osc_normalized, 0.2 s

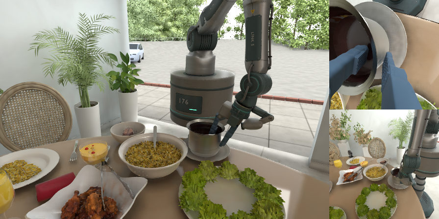R 348 236 65, 0 -36 -93, 0 93 -36, 32. Camera 1035 422 438, -79 -51 -34, -54 84 -1

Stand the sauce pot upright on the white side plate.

[0.000, 0.000, 0.000, 0.000, 0.000, 0.000, 0.29]
